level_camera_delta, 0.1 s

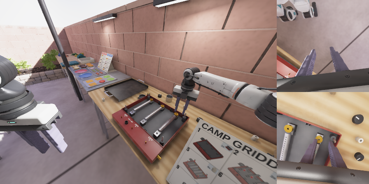R 275 427 456, 0 100 0, 80 0 -60, 37. L -278 314 162, 0 100 0, -100 0 -3, 47. Base. Camera 1379, 0 52 85, 100 0 0

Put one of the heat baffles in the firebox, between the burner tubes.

R538478465500504500489 L501500500500500500500 B500500500
